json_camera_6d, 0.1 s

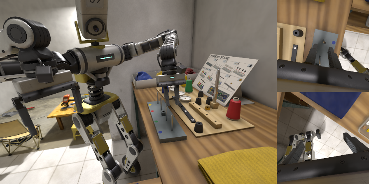R -216 70 353, 9 93 36, -61 33 -72, 110. L 145 45 552, 11 99 9, -99 12 -4, 30. Base. Camera 1208, -9 -93 -35
{"right": {"position": [-0.216, 0.070, 0.353], "rotation": [0.786, 0.151, -0.599, -0.611, 0.334, -0.718], "gripper": 0.110}, "left": {"position": [0.145, 0.045, 0.552], "rotation": [0.055, 0.089, -0.995, -0.992, 0.117, -0.044], "gripper": 0.030}, "base": [0.000, 0.000, 0.000]}

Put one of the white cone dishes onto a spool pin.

{"right": {"position": [-0.216, 0.070, 0.353], "rotation": [0.786, 0.151, -0.599, -0.611, 0.334, -0.718], "gripper": 0.110}, "left": {"position": [0.154, 0.019, 0.593], "rotation": [0.065, 0.095, -0.993, -0.992, 0.115, -0.054], "gripper": 0.070}, "base": [0.000, 0.000, 0.000]}
